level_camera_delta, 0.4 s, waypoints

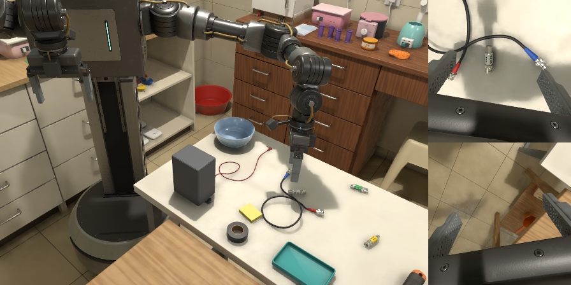R -368 457 801, 0 100 0, 100 0 8, 110. L 243 683 800, -5 97 -25, 16 25 95, 110. Camera 1571, 1 60 80, 100 -2 0

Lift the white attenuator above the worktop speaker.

R500500500 L504497476503495493500
